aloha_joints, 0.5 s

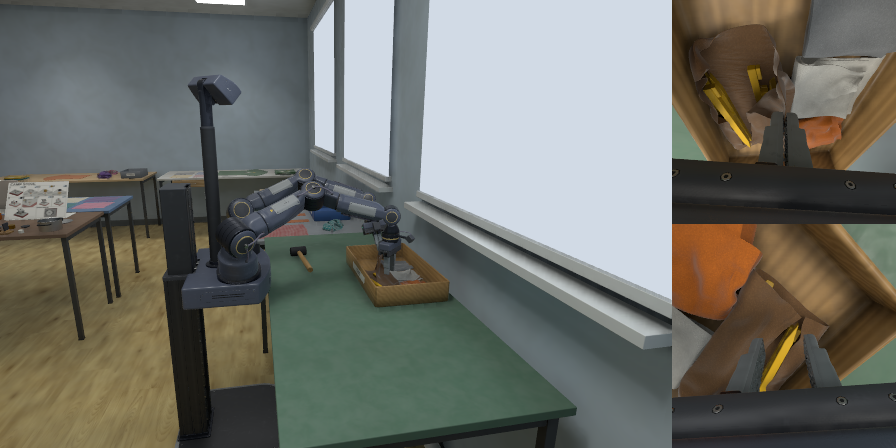R joints -31 81 -74 52 -126 -77 29, 643 -136 109, 0 0 -100, -70 -72 0, 37. L joints 10 65 32 55 -27 58 -77, 671 82 130, 14 -43 -89, 99 1 15, 2. Torso joints 595. Base. Camera 144 -1588 688, 19 95 -25, 98 -19 0
[0.175, 1.133, 0.555, 0.952, -0.478, 1.017, -1.341, 0.02, -0.545, 1.422, -1.300, 0.905, -2.199, -1.349, 0.505, 0.34, 0.595, 0.000, 0.000, 0.000]

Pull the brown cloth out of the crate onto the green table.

[0.175, 1.133, 0.555, 0.951, -0.478, 1.017, -1.342, 0.02, -0.526, 1.432, -1.245, 0.894, -2.230, -1.313, 0.175, 0.34, 0.595, 0.000, 0.000, 0.000]
